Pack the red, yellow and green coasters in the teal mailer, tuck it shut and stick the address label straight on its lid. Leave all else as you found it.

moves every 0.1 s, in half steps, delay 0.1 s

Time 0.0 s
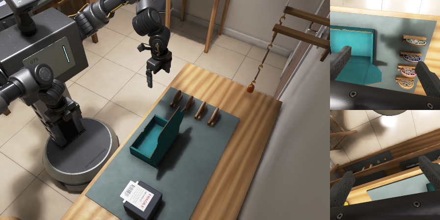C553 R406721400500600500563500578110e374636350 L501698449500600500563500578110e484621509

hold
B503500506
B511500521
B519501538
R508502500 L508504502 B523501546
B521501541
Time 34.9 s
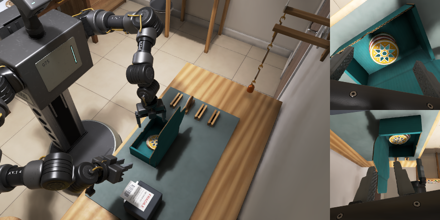C553 R473713356551565556417520553030e375676322 L493733417504600496600496509102e489643480

R520496511520496493500 L513464540506612500500e493452535
R520496511520496495500 L514464541504612499500e490454532
R521494514520498495500 L517464539504612499500e486452532
R521494514520498495500 L517466539504612499500
R520496511520498493500 L522468534503612497500e493468529
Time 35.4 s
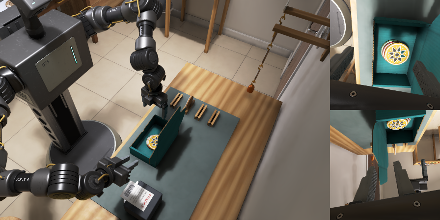C553 R478712359553553566417516554030e378680323 L497725426501600497571497430102e487633487

R520496511520498493500 L528472528501612496500e499478529
R520496511522498495500 L538478522497612495500e507492531
R520494511522496495500 L544482515496614493500e515502533
R520496511520496493500 L551486511492612492500e518510533
R521494514520498493500 L554490505490612491500e521514532
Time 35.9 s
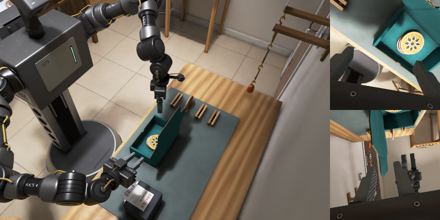C553 R483711362553536577416510554030e382688325 L505718433502600494474495404102e488629496

R520496511520498495500 L558492500488612491500e521520530
R520494509520498495500 L558492498486610490500e521522524
R520496511520498493500 L558494498486612490500e520524517
R520494511520498493500 L560496499486610490500e518528509
R518494511520498495500 L556494498486608490500e516530496
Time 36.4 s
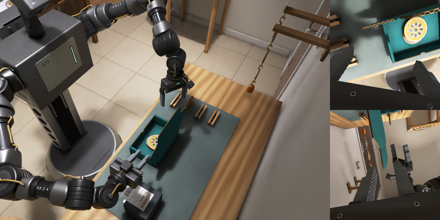C553 R489710364553519582416505553030e387694328 L520716433498598483406492467102e493634501

R518494509520498495500 L554494499487602493500e510530484
R518496509520498495500 L545494501489588493500e506526475
R516496508518498494500 L537498501491572494500e502522469
R511498507514498495500 L525498500493554494500e499514473
R507496504509498496500 L516498500495536497500
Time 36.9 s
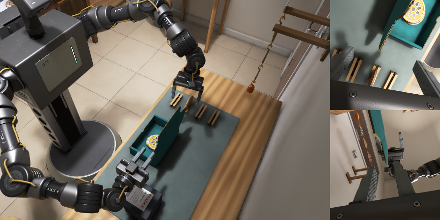C553 R493709367552503585415500552030e392700332 L532715432488597478409498541102e495640495

L508496500497518497500
hold
hold
R500500500 L500500500500500500500
hold
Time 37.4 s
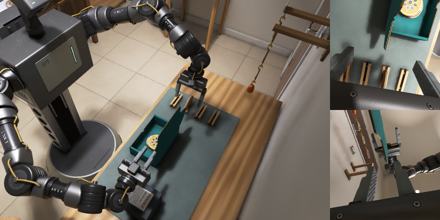C553 R494708367551500586414500551030e393700333 L533715432487597478414500551102e494641494

hold
R510498519500500500492 L497518497500500500460
R521498538 L494536492500500500460
R533500558499500498500 L492552490500498500460
R536500561 L493554488500498500460
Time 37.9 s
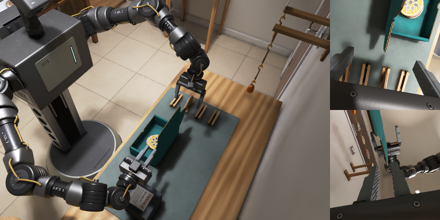C553 R496708371552500586414500552022e395702335 L532719431487597478414500552091e496644494

R532500553 L494548490500500500460
R521498538 L494534490500500500460
R509500521 L495518495500500500463
R502500507
R500500500
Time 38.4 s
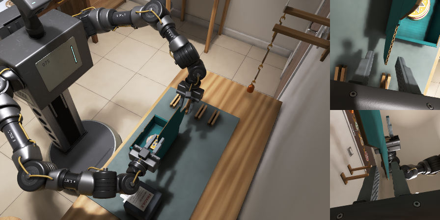C553 R502708381551500586414501551022e400704338 L531728429487597478414500551031e497648493

hold
hold
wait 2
R500500500500500500478 L500500500500500500478
hold
hold
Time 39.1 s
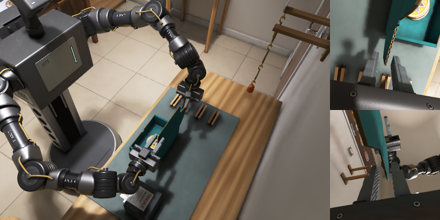C553 R502708381552500586414501552022e400704338 L531728429487597478414500551021e497648493

hold
hold
hold
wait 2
R496500501494502490500
R493500502487502478500
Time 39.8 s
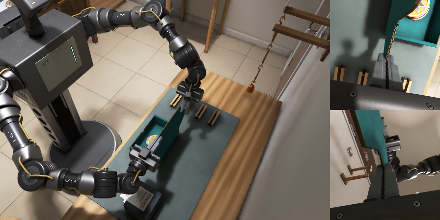C553 R502708381551500586414501551002e400704338 L531728429486597478414500551002e497648493

R488502505479500462500
R488504507471500451500
R485506509467500444500
R485508509465500442500
R485510509465502442500
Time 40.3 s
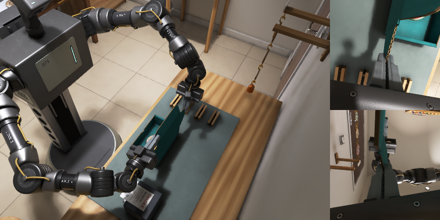C553 R500709383551500586420537548002e396705336 L531728429487597478414500551002e497648493

R486512507465502442500
R488514505463500441500
R490516506463500441500
R491516504463502441500
R493518504465502442500
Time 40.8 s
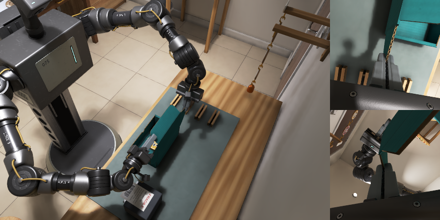C553 R496712385551500586455585527002e391705333 L531728429487597478414500551002e497648493

R495518503465502442500e494490492
R498518501463502441500
R500520500463502441500
R500520500465502442500
R502518499465502442500
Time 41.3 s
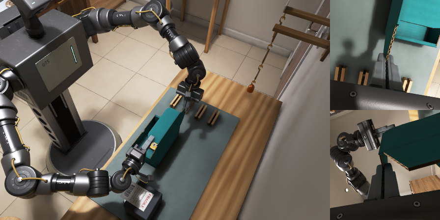C553 R495717385551500586503600499002e391703332 L531728429487597478414500551002e497648493

R505518497465502442500
R507516496467502442500
R507514496470502447500
R507512498476502457500
R505508497483502469500
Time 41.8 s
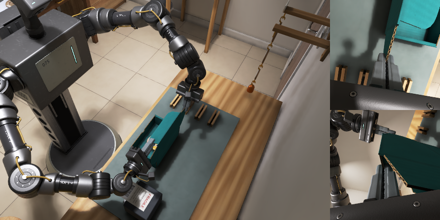C553 R496721385551500586544586474002e393703333 L531728429487597478414500551002e497648493

R502504499490502483500
hold
hold
R498496501506502510528
R498492501514502520500
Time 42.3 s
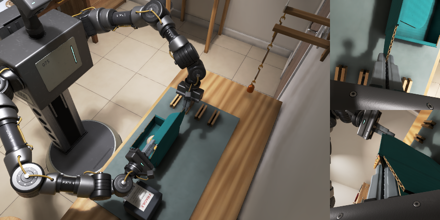C553 R497722385551500586555577468002e393703333 L531728429487597478414500551002e497648493

R495488503522502534500
R495484503528502546500
R495482503532502553500
R495480503534502554500
R498480501535502556500
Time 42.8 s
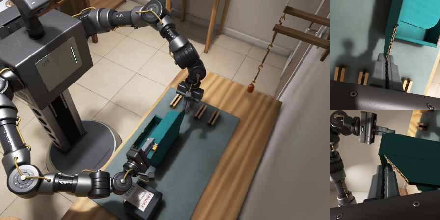C553 R496719385551500586523596486007e391703332 L531728429487597478414500551002e497648493

R498482501533500556500
R500482500533500556500
R501482496532500553500
R493486486525500541500
R485490471514498526500
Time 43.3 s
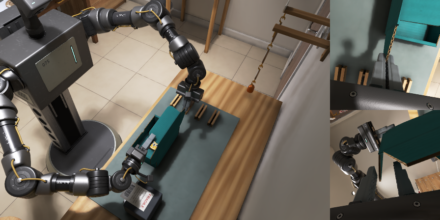C553 R495715385552500586480597512030e390704332 L531728429487597478414500551002e497648493

R475494459500494508500
R473494452487488495500
R477496461468474480500
R484494473452462469500
R488492481443454465500
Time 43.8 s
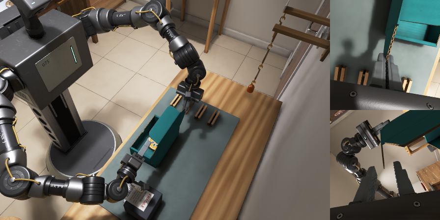C553 R490713375541509591476597502030e393691331 L531728429487597478414500551002e497648493

R489492479437450462500
R489492477436448461500
R492494475434448459500
R495498478436448459500
R501502480436448459500
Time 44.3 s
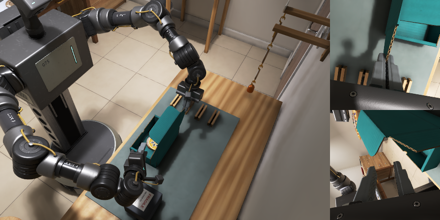C553 R487712369512548587517585450030e409664343 L531728429487597478414500551002e497648493

R504506483436448461500
R510510486437450462500
R511510488443454465500
R511508490448460468500
R509506490450462471500
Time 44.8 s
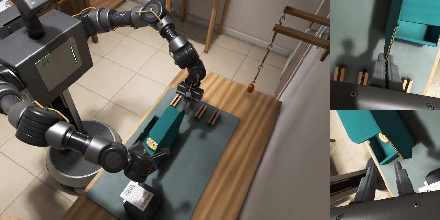C553 R489714365504584554564540434030e415645358 L531728429487597478414500551002e497648493

R509506488452462471500
R509504490457466475500
R508502492468474480500
R505502495481484487500e496486507
R502502499491492494500
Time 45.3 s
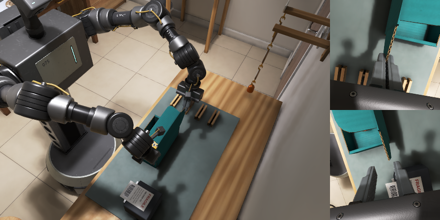C553 R491715363512596525585503447030e415635365 L531728429487597478414500551002e497648493

hold
hold
R505516503500500500492
R509534506500498500500e517528498
R512550509e522542495
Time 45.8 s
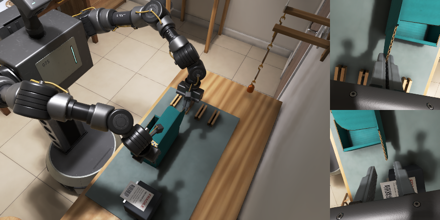C553 R492716363513596523586500449030e415636365 L531728429487597478414500551002e497648493

R512554509500498500500e524546496
R510548511e519542497
R506536510e515532498
R503518505
R500506502
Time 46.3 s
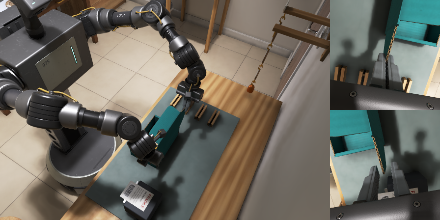C553 R494728365512597523587501450022e420647364 L531728429487597478414500551002e497648493

hold
hold
hold
R500500500500500500478
hold
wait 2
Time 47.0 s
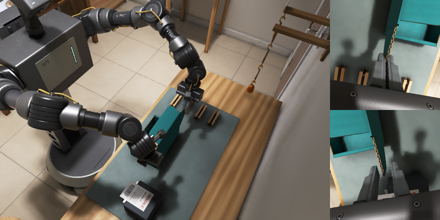C553 R494728365513597523587500450014e420647364 L531728429487597478414500551002e497648493

hold
hold
hold
hold
R495500503500510500500 L496498501500490500500
R492500506500524500500e487502478 L489498503500476500500
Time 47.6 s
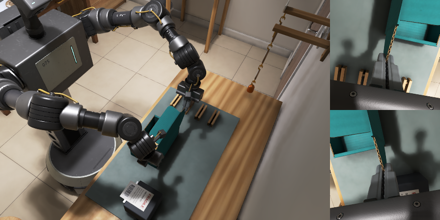C553 R494728366513597523586500448002e419646363 L531728429487597478413500549002e497648494

R487500511500538500500e479502468 L483498504500462500500
R484500515500546500500e474500465 L480500505500452500500
R483500518500552500500 L477500502498448500500
R484500521502554500500 L475500502498446501500
R486500523502556500500 L475500500500444502500
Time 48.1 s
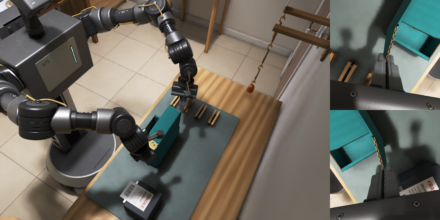C553 R491728368520597516563500422002e415646357 L527728431496597475401501517002e500648502

R488500524502556500500 L476500498500444502500
R490500524502554500500 L474500496498444500500
R491500527500554498500 L474500496498446500500
R493500527500554498500 L473500493498446500500
R493502527500554498500 L473502491496446499500
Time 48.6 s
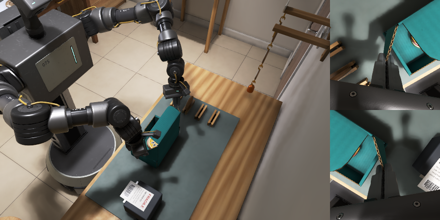C553 R488728374527596503516499401002e412646354 L520728430510596475406501465002e501649507

R495502528501554496500 L474502489497446497500
R495504528500554494500e514492520 L474504487495446495500
R497504530499554489500e516492525 L474504487491446494500
R496506532497552487500e518494527 L474506489490448491500
R494510532497550481500 L471510491486450488500e491498471
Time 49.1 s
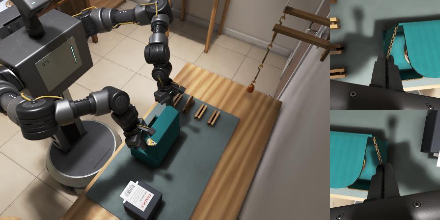C553 R487729380531595490474498403002e415645357 L515729428524595478429502430002e501650503

R492516531494544476500 L471514493482454481500e485484467
R485522525489532468500 L469522498478466474500e485484467
R480528522485518461500 L470526505475480467500e488496466
R475534518480508458500 L471534509475492461500e487506453
R477536517477502459500e537516551 L476534513477498459500e476504432
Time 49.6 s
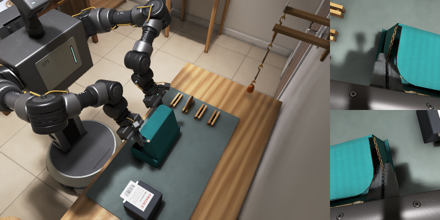C553 R484734387552579469447501415002e421648364 L507735428553579471453499412002e497648493

R482532514482500467500e540514562 L481530510482500467500e470504424
R487524509485500476500e536508563 L486524507485500476500e465504425
R492514506491500485500e522504543 L491514502491500485500
Re510500519
R500502502 L500500500
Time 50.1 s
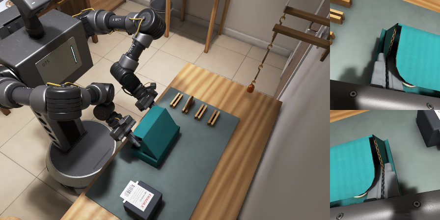C553 R481739388566564460447502415002e428650376 L504740430567564462453498412002e491649479

L500500500
hold
L500500500502500500540
L500500500502500500540
L500500500500500500540
L500500500500500502540
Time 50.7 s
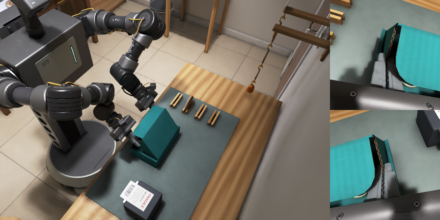C553 R481739388566564460447502415002e428650376 L505740430567564463453498412009e491649479

L500500500500500500540
L500498500500500500530
hold
hold
hold
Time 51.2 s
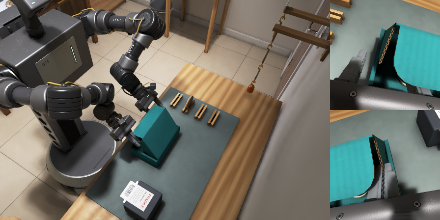C553 R481739389566564461447502415002e428650376 L504740429567564462453498412060e491649479

hold
L487488509500510500500
L476476521502518500500
L484470546506524508500
L505472569515524516500
L530472584524526529500
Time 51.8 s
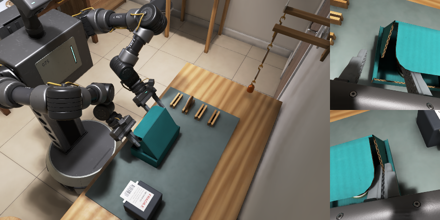C553 R481739388566564461448502415002e428650376 L502735435560567457443499418060e497645496

L545472583531528539500
L538464561529512550500e502482649
L522456528520480559500
L505452497516450560500
L493456478513434557500
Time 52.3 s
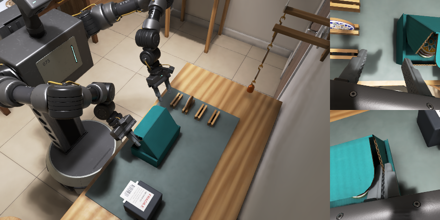C553 R481739389566564460447502415002e428650376 L510728450530590468438494422060e500642526

L488460472510426552500
L487462468508424551500
L486468464508424549500
L485474453508424549500
L481482444508424549500e492506432
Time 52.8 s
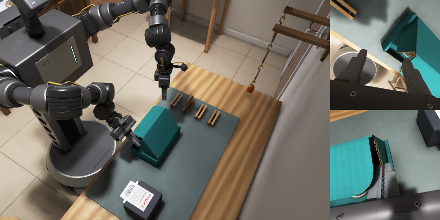C553 R481739389566564460447501415002e428650376 L507718443499599486500486401060e498638513

L483490438508426551500e492512434
L484494432508426549500
L484502424508426551500e503546439
L485508422507430547500e505548448
L486508426506438541500
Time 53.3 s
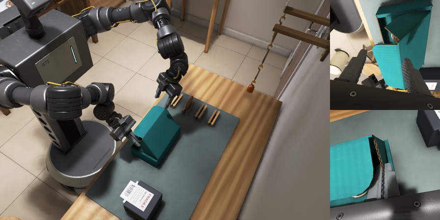C553 R481739389566564460447502415002e428650376 L502716425464591481566511426060e497646494

L488506441504450532500
L492504459502464523500
L498504477500478515500
hold
hold
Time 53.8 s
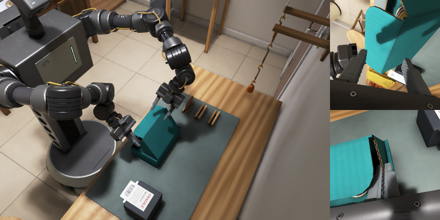C553 R481739389566564460447501415002e428650376 L500717414453583469583530452060e498654490

hold
L498502500
L495516495499502496500
L490530491498504493500
L486536488498504493500
